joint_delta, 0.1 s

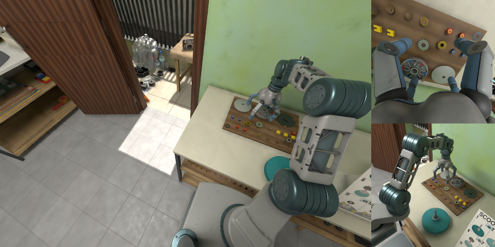R joints 30 -44 35 83 0 63 -48, 638 24 924, -1 0 -100, 47 88 -1, 130, tips 0 -75 158, 74 0 158, 0 74 158, -75 0 157. Torso joints 582. Base. Camera 5 192 1542, 51 23 -83, 41 -91 0

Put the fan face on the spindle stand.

R418575605361501528513501t500500500i501500500m500501500r500500501 B500500500
